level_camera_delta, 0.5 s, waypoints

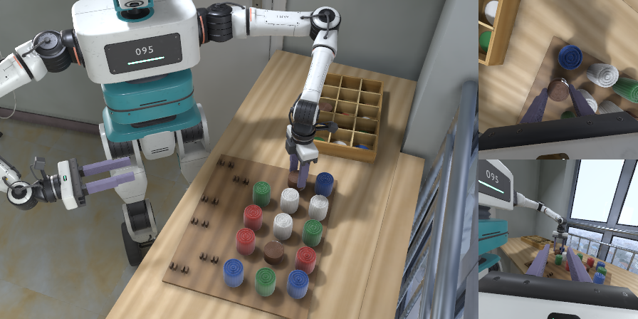R -291 894 800, 94 0 34, 34 0 -94, 44. L 179 1086 943, 0 100 0, 29 0 -96, 54. Base. Camera 1935, 0 73 68, 100 0 0

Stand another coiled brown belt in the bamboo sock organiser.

R500500500 L533426545500495500497 B500500500
